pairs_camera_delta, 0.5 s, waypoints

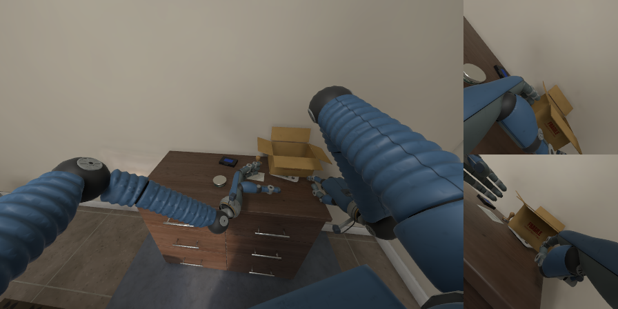R 458 216 802, 8 42 90, -10 -90 42, 0, tips 56 124 152, 50 176 193, 9 65 103, -18 60 95. L 163 108 752, 94 -16 30, 34 53 -78, 154, tips 26 17 196, 37 -167 198, 7 -168 199, -22 -168 194. Camera 633, 0 -83 -55

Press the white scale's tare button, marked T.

R: position x=-66 y=-2 z=+42 rotation rx=+0.1 ry=-0.3 rz=+0.0 thumb thumb_x=+1 thumb_y=+0 thumb_z=+1 index index_x=+0 index_y=+1 index_z=+0 middle middle_x=+0 middle_y=+0 middle_z=+0 ring ring_x=+0 ring_y=+0 ring_z=+0 | L: position x=+0 y=+0 z=+0 rotation rx=+0.0 ry=-0.1 rz=+0.0 thumb thumb_x=+0 thumb_y=+0 thumb_z=+0 index index_x=+0 index_y=+0 index_z=+0 middle middle_x=+0 middle_y=+0 middle_z=+0 ring ring_x=+0 ring_y=+0 ring_z=+0
